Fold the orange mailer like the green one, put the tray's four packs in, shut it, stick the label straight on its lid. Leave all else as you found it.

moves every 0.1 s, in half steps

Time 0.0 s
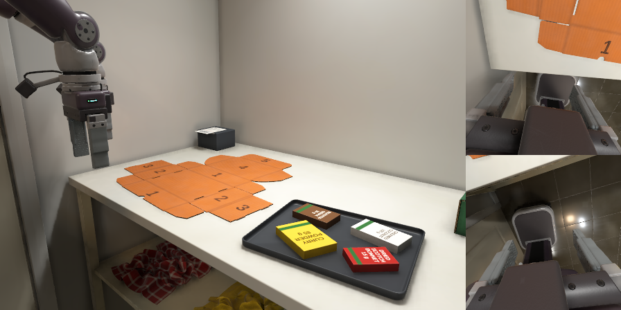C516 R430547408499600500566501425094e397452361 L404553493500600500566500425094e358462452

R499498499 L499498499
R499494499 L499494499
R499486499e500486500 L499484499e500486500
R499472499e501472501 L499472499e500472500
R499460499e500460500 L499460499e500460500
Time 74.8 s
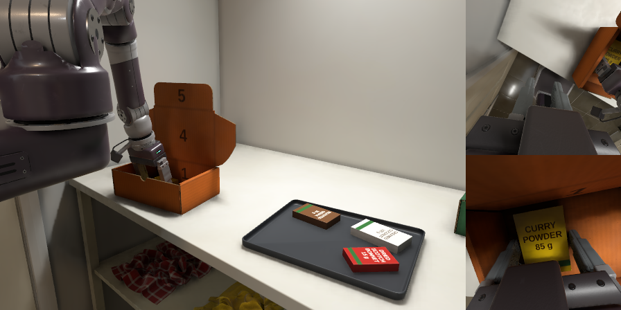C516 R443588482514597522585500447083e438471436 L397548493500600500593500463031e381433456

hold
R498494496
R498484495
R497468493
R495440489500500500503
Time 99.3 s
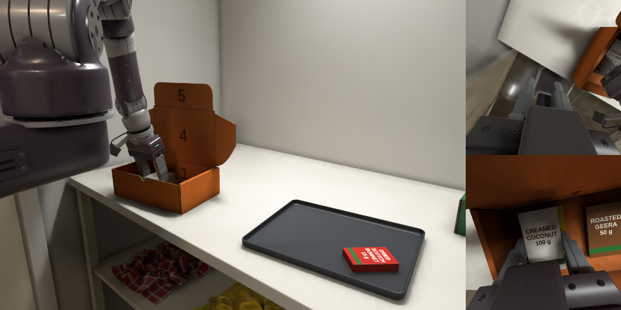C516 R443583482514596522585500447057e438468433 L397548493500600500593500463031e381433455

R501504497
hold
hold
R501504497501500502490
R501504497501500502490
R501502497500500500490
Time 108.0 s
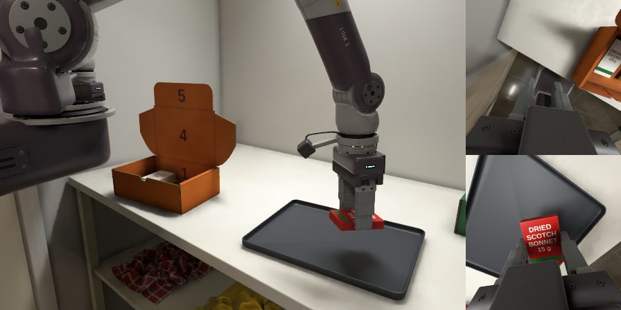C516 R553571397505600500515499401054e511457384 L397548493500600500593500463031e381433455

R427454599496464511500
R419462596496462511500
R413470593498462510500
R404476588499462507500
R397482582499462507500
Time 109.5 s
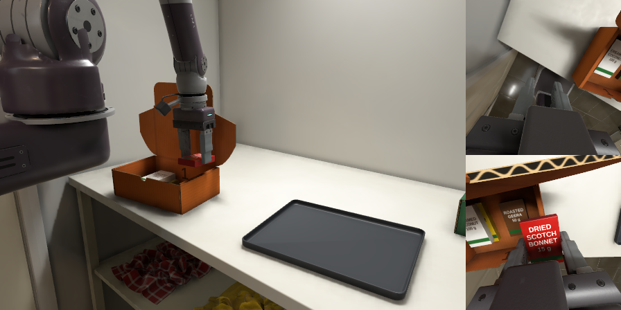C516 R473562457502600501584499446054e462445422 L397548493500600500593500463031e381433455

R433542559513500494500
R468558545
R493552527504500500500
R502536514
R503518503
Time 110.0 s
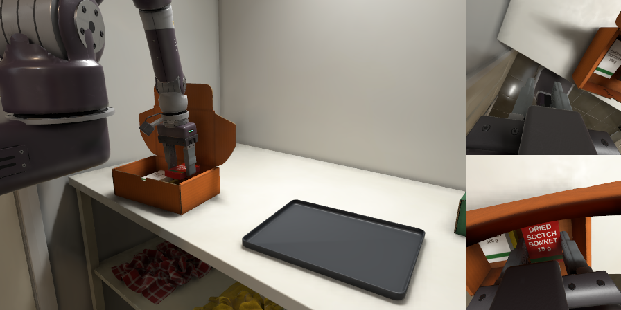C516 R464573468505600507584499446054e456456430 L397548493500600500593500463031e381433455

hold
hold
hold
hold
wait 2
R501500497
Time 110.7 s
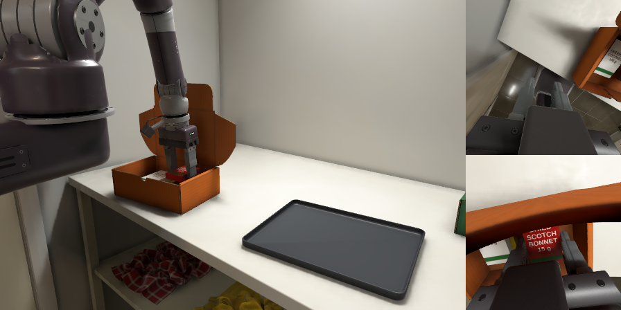C516 R464574468505600507584500446054e456456430 L397548493500600500593500463031e381433455

hold
hold
hold
R499506498
R498514496
R500526496
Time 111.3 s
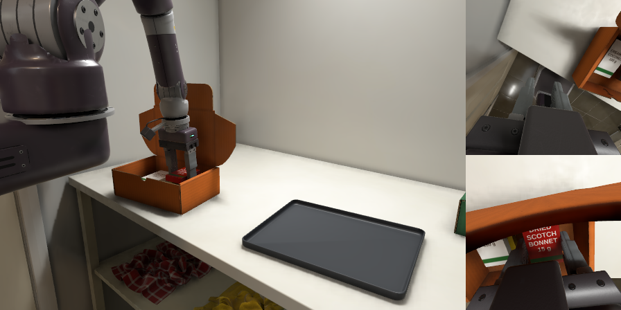C516 R464576468505600507584500446054e456458431 L397548493500600500593500463031e381433455

R501534497
R499530498
R499522498
R499516498
R501512497
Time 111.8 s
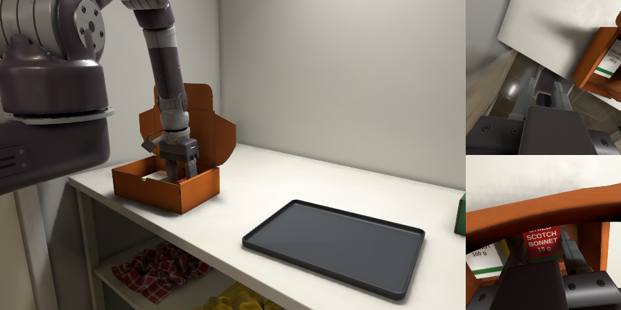C516 R464584468505600507584499446054e456464433 L397548493500600500593500463031e381433455

hold
R501502497
hold
hold
R501502497501498502490
R501502497501498502490
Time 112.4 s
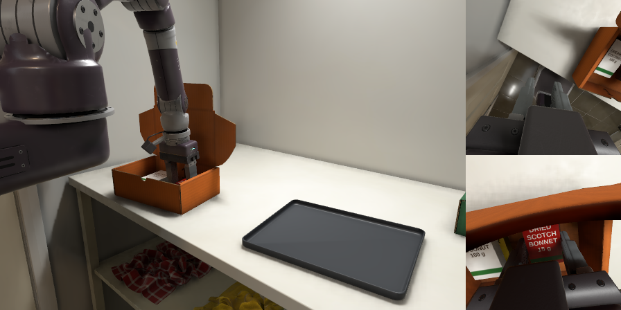C516 R464584468505600507585500447053e457464433 L397548493500600500593500463031e381433455

R501500497500500500490
hold
R499498498
R499496498500500500507
hold
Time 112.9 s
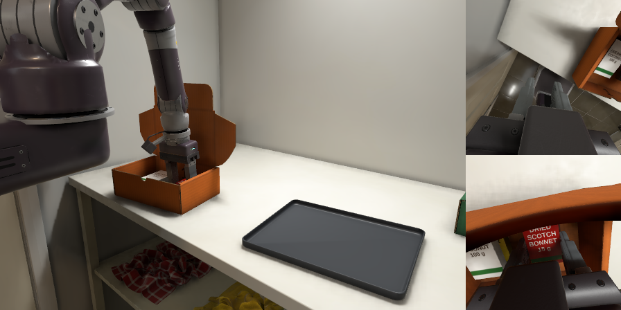C516 R464584468505600507585500447052e457464433 L397548493500600500593500463031e381433455

R501494497502500499510
R501496497502500499509
R499496498
R498492496500500500503
R498480495
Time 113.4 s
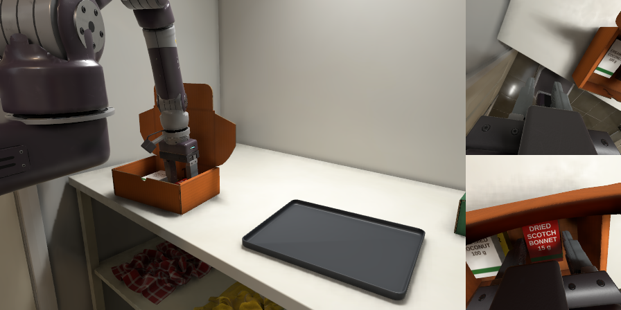C516 R464583468505600508585500447061e456463433 L397548493500600500593500463031e381433455

R496456491
R493432485500498500500 L501498497500502500500
R498408477498490501500 L507492497500512500500
R507392468496476502497 L515486495500528500500
R525402462494458501500 L526478495500550500500
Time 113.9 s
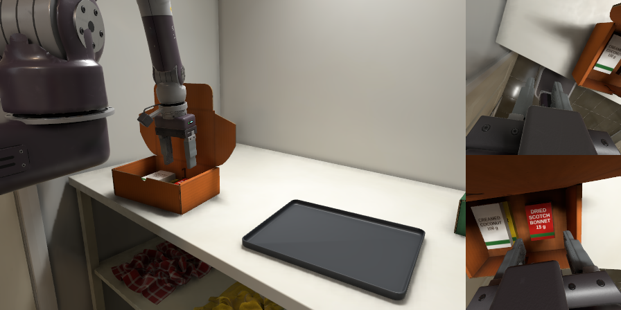C516 R464564463504600508589500454063e456446424 L398547493500600500589500453031e382433455

R541422459494444501490 L534474493500566500500
R547436459494438501500 L539472493500572500500
R549436458493436499492 L540470495502574499500
R547436459491436500500 L537468494500574500500
R544436458491438500493 L537470494500572500500
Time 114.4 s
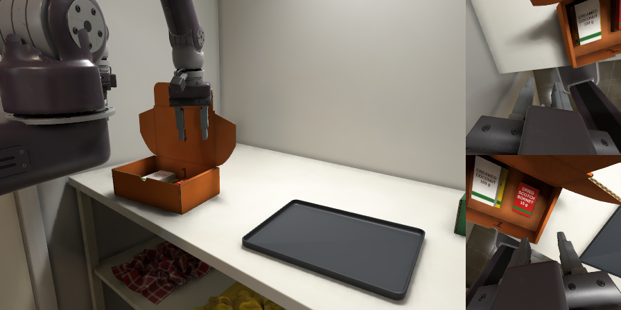C516 R476545453501600504600499508045e461432411 L408539492499600500542500409031e385430450

R542442461493442499500 L535474495500566500500
R538450467496450500494 L529478496499558498500
R527466477496464500500 L520484495499540498500
R518478485497478499500 L512490497500524500500
R507488492497490499500 L504494498500512500500
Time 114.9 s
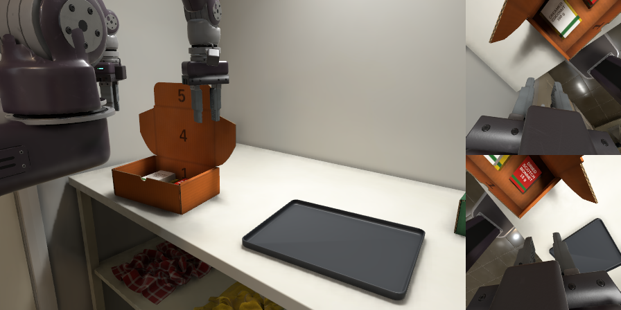C516 R484534446500600501589500546032e463426402 L415534491500600500498500400031e388429448

hold
L499498498
R499500498500500500497
hold
hold
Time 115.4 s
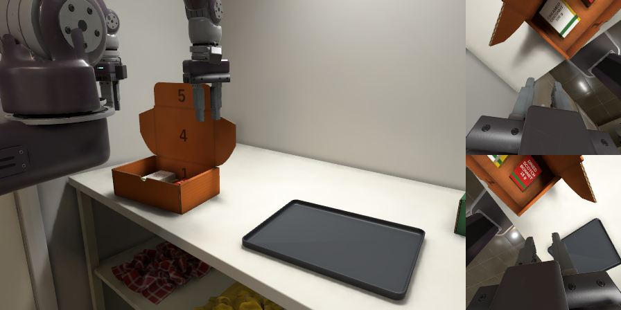C516 R484534446500600500588500547029e464426402 L416534491500600500496500400031e388428448

hold
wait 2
R504498505501494497500 L503498507502506499500
R512498517501488497500 L510498517502512499500
R522498534503476497500 L520500535504524498500
R532500551506464495503 L532500551507536497500
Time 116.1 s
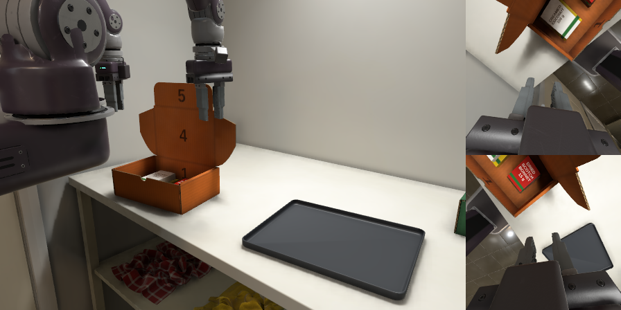C516 R487534450501600501583498555029e465428405 L418534495501600501486502401031e389430450

R543500564507454492500 L542498567510546498500
R545502570507450492500 L545500574510550498503
R539514561502456495500 L540514563505544498500
R530530546499468498500 L530532546500534500500
R515546524495482502500 L516544526496518502500
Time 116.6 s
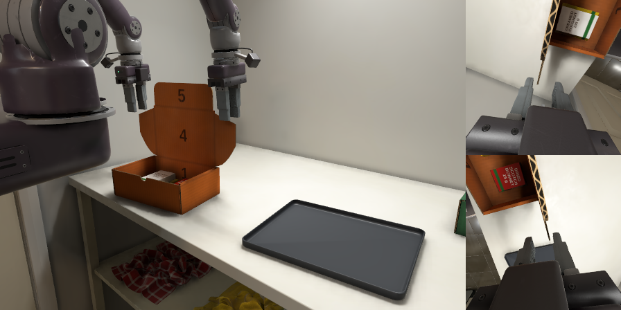C516 R497538466504600505556494583032e470437414 L428538512503600505449506414034e395440461

R505550506494494505496 L503550507494506505496
R501538497494500505500 L499538498494502505500
R501522497496500502496 L498522496496500502496
R499508498498500501500 L499508498
R497502497500500500496 L499502498500500500496
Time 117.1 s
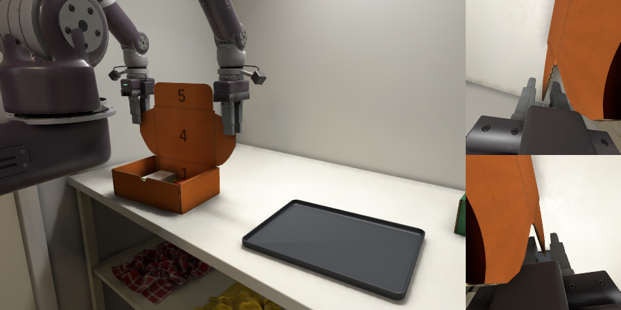C516 R498547467500600500553500585024e474445419 L429546513500600500447500415026e398447465

L499498498
L499498498500500500496
hold
R499498498500500500496 L499498498500500500496
hold
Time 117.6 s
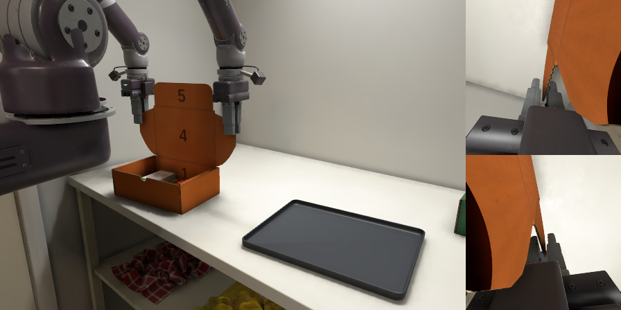C516 R498547467500600500553500585016e473445419 L429547513500600500446500416014e398448466

R499498498500500500496 L499498498500500500496
hold
R499498498500500500497 L499498498500500500497
hold
R499498498500500500497 L499498498500500500497
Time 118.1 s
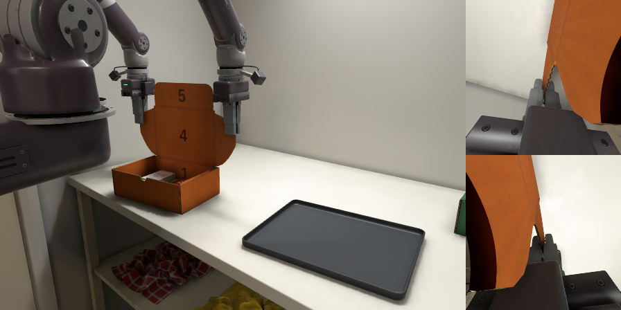C516 R498547467500600500553500585008e474445419 L429547513500600500446500416007e398448466

hold
hold
hold
R498498495502508499500 L497498493500492500500
R494498492502520499500 L495498489502482499500
R487498486501534502500 L492498482502468499500
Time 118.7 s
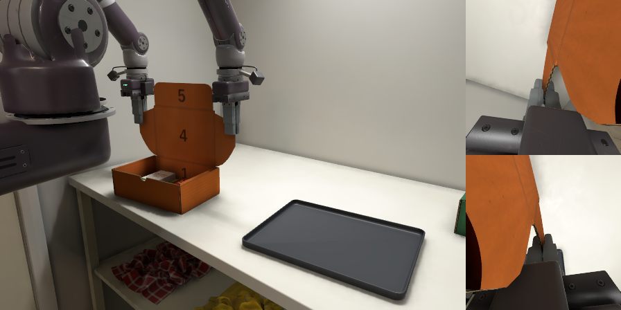C516 R498547467501600500559499581007e473444419 L429547512500600500452500412006e398447465

R483498481501544502500 L491498476500456500500
R476498480500558500500 L492498468500444500500
R471498480500568500500 L495498465500434500500
R466498483501572502500 L498498461500428500500
R462498489503572501500 L504498461500426500500
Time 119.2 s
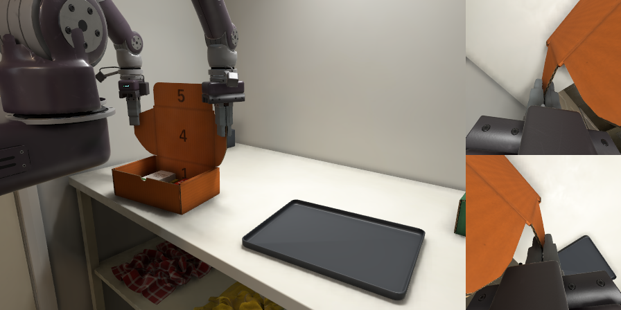C516 R492547462500600500592500539007e470441417 L426547505500600501503501400006e397443461

R460498494501572502500 L509498461498428501500
R462498498501572502500 L512498464498428501500
R461498502500572500500 L516498468500428500500
R462500504500572500500 L521500469500428500500
R463500510501572502500 L524500471499428498500
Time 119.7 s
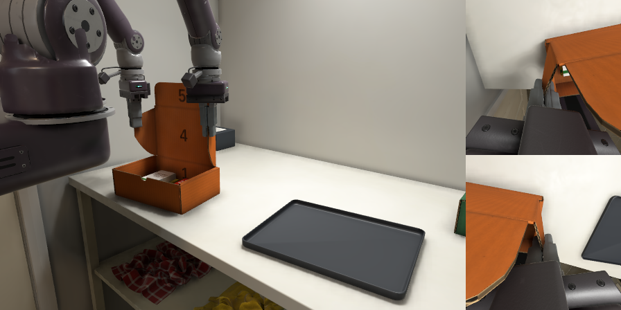C516 R483546461501600500596500473007e465439417 L430546496500600501564501424006e399440456

R466500513501570502500 L527500477499430498500
R474498514500558500500 L523500483500440500500
R479498512500544500500 L519500489500454500500
R486500508501530502500 L514500492500470500500
R491500504501518502500 L508500494500482500500
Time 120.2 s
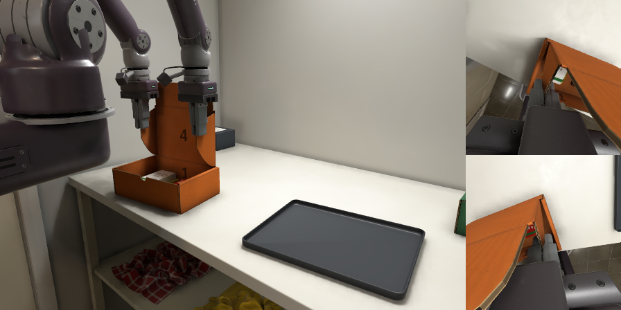C516 R477546465500600500573500431007e462439418 L435546492500600501593500463006e402440454

R496500500500504500500 L501500497500496500500
R503500497500490500500 L496500502499510498500
R507498492500476500500 L491500504499524498500
R513498490500464500500 L485500507500536500500
R520500486500450500500 L479500512500550500500
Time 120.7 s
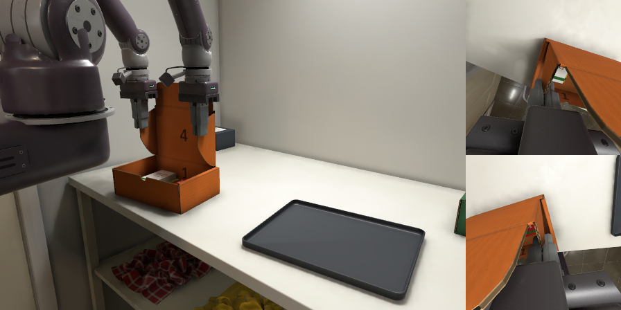C516 R478546464500600500581500441007e463439418 L434546493501600500587500451006e401440455

R526500484500438500500 L474500516500562500500
R529500487500430500500 L474500521500570500500
R531498490499432498500 L478498523501566502500
R523498494499448498500 L484498518501552502500
R514498496500468500510 L490498511500532500510
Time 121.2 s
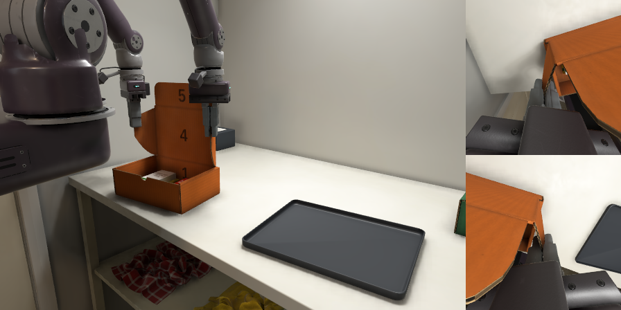C516 R485547461500600500600500493007e467439416 L429546499500600500548500412006e398441458

R507498497500484500500 L495498504500516500500
R503498497500492500508 L496498502500508500514
R501496497 L497496499
R501492497501498497500 L499492498502502499500
R499478498505500496500 L499478498505500498500
